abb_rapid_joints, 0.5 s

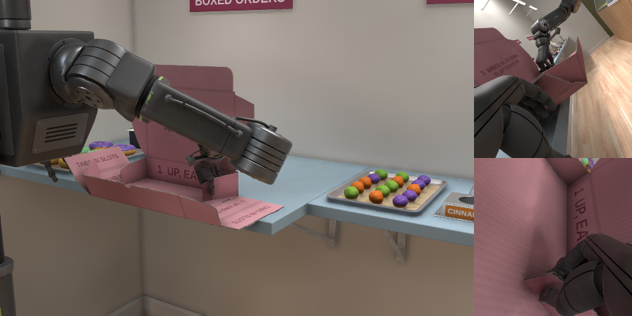R joints 46 49 -65 113 -128 53 171, 491 -121 878, 23 -11 -97, 44 90 0, 0, tips 12 32 104, 18 41 105, 2 41 104, -11 41 102, -24 40 91. L joints 24 82 -55 94 157 -58 -112, 385 319 886, 10 -47 -88, -18 86 -48, 60, tips 13 -3 105, 17 -76 106, 3 -74 105, -10 -76 102, -23 -78 91. Torso joints 742. Base. Camera -575 -910 1262, 81 54 -22, 55 -83 0
T_ROB_R: MoveAbsJ [46.2,49.4,-64.5,112.8,-127.6,52.6,170.5], vmax, fine, tool0;
T_ROB_R: g_MoveTo 0.0;
T_ROB_R: Set_thumb [11.7,31.8,103.6];
T_ROB_R: Set_index [18.0,41.0,105.1];
T_ROB_R: Set_middle [1.7,40.9,103.6];
T_ROB_R: Set_ring [-10.9,40.6,102.2];
T_ROB_R: Set_little [-23.8,39.9,91.5];
T_ROB_L: MoveAbsJ [23.9,81.7,-55.3,93.8,157.3,-58.1,-111.9], vmax, fine, tool0;
T_ROB_L: g_MoveTo 59.6;
T_ROB_L: Set_thumb [12.7,-2.7,104.8];
T_ROB_L: Set_index [17.5,-75.6,105.7];
T_ROB_L: Set_middle [2.8,-74.2,105.0];
T_ROB_L: Set_ring [-10.5,-76.0,102.2];
T_ROB_L: Set_little [-22.8,-77.6,90.8];
Set_torso [741.9];
Set_base [0.0,0.0,0.0];

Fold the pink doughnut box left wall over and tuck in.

T_ROB_R: MoveAbsJ [45.6,49.3,-64.8,111.8,-127.5,51.8,170.3], vmax, fine, tool0;
T_ROB_R: Set_thumb [18.5,66.8,81.7];
T_ROB_R: Set_index [14.6,19.9,93.1];
T_ROB_R: Set_middle [3.7,33.0,99.1];
T_ROB_R: Set_ring [-9.5,35.1,99.5];
T_ROB_R: Set_little [-22.7,38.1,90.7];
T_ROB_L: MoveAbsJ [27.9,85.3,-51.8,110.7,152.2,-48.5,-96.8], vmax, fine, tool0;
T_ROB_L: g_MoveTo 60.9;
T_ROB_L: Set_thumb [12.7,-3.0,104.3];
T_ROB_L: Set_index [17.4,-75.3,105.7];
T_ROB_L: Set_middle [3.9,-77.4,105.0];
T_ROB_L: Set_ring [-10.4,-76.2,102.2];
T_ROB_L: Set_little [-22.7,-77.7,90.8];
Set_base [0.0,0.1,0.0];
